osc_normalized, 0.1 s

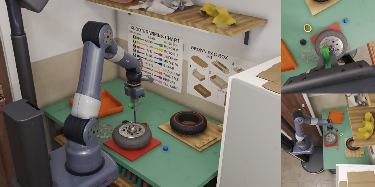R 446 109 206, 0 0 -100, -20 -98 0, 15. Base. Camera -595 -1011 1060, 62 64 -45, 72 -70 -1

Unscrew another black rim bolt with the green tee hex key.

[0.004, 0.013, 0.001, -0.006, 0.001, -0.318, 1.00, 0.000, 0.000, 0.000]
